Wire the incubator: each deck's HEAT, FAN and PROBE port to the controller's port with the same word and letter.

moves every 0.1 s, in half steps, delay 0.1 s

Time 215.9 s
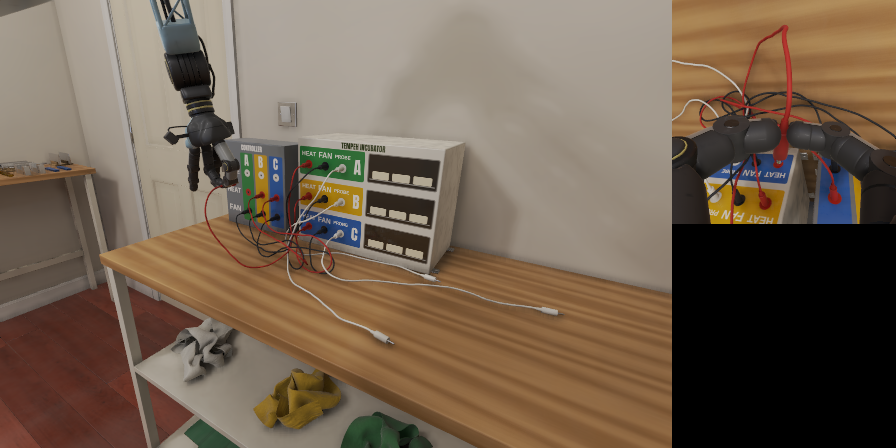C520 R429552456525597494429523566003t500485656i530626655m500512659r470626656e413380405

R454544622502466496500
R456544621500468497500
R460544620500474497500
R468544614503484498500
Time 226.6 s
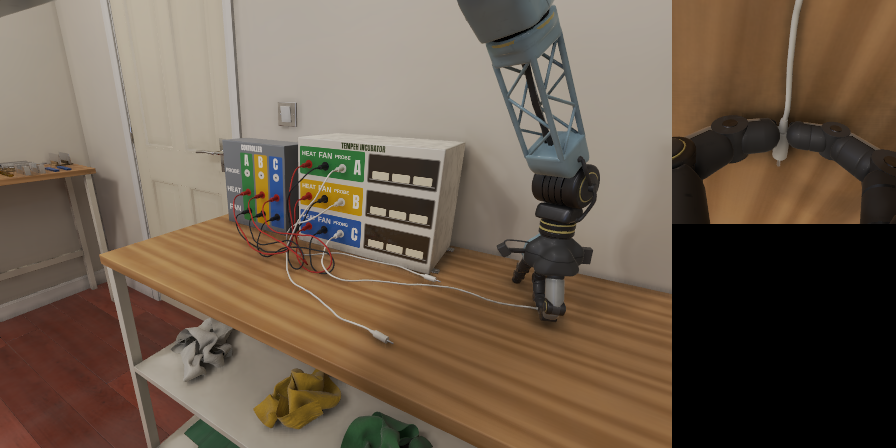C520 R613602402507600498531499595004t500484656i530623658m500512658r470619661e536449367

Rt500516491m500475484r500492506
R498508497t500514492i500492506m500478486r500492506
Rt500512494i500492506m500481489r500492505
R496498495t500510495m500484491r500492505
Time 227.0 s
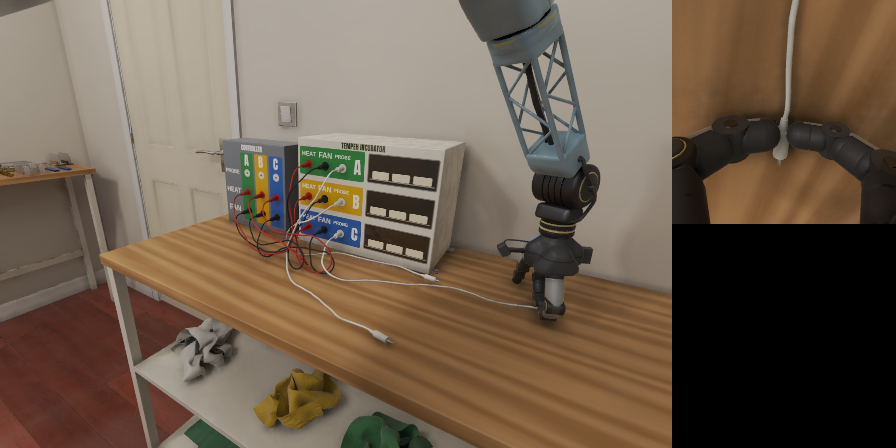C520 R613602402508600499530498595004t500485656i530620660m500512659r470615665e536449367

R496488495t500507496i500492506m500487493r500493504
R496474498t500505497m500491495
R497462500t500503498i500495504m500495497r500500501
R496460501498502501500t500503499i500499501m500496498r500504498
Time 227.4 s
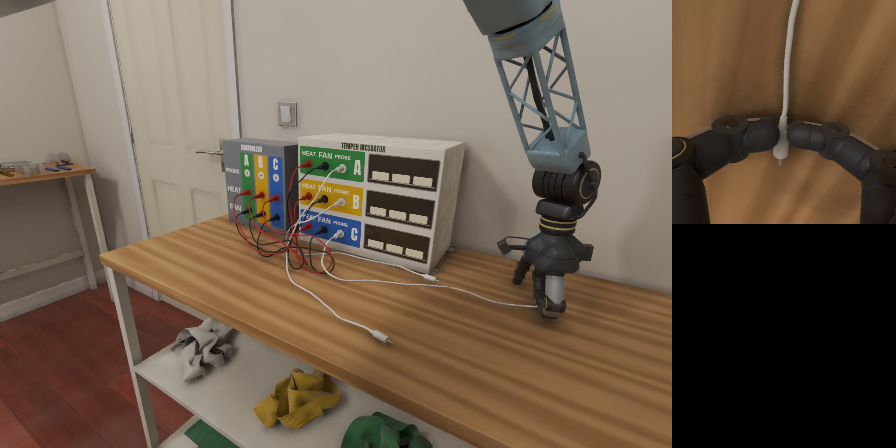C520 R612599402507600499531499595005t500484657i530614665m500512659r470609669e536446368

R496468501i500501500m500495497r500504497
R496484501t500504498i500502499m500493497r500503498
Rt500505498m500492496
hold
